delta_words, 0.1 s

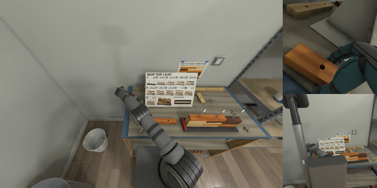R -63 685 575, -3 95 31, 100 0 10, 54, tips 13 6 105, 17 73 105, 4 72 105. Base. Head 0 47. Camera 713, 0 73 68, 100 0 0

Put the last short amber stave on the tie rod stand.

R right 0 close 12t500508500i500491500m500492500
